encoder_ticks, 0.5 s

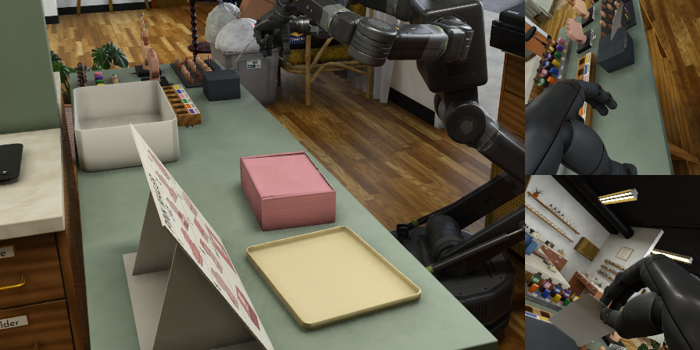R joints 114 45 -112 122 -3 -76 107, 614 -148 204, 82 0 -58, 58 0 82, 0, tips 16 40 124, 24 53 125, 7 50 125, -10 43 56, -22 42 50. L joints 110 47 -79 97 99 -71 2, 538 148 206, 0 0 -100, -64 77 0, 73, tips 15 -3 125, 24 -91 125, 6 -90 125, -10 -40 66, -22 -39 60. Torso joints 184. Base. Camera 426 2044 636, 8 -92 -39, -100 -7 -3
3348,2555,771,3433,2015,1184,3260,0,16,40,124,24,53,125,7,50,125,-10,43,56,-22,42,50,3304,2587,1152,3151,3174,1240,2071,73,15,-3,125,24,-91,125,6,-90,125,-10,-40,66,-22,-39,60,184,0,0,2048

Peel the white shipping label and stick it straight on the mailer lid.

3348,2552,771,3434,2016,1182,3259,0,16,54,119,22,47,122,5,42,121,-10,43,56,-21,41,51,3303,2590,1153,3152,3175,1240,2069,73,15,-3,124,24,-91,125,6,-90,126,-10,-40,66,-21,-39,59,184,-1,36,2060
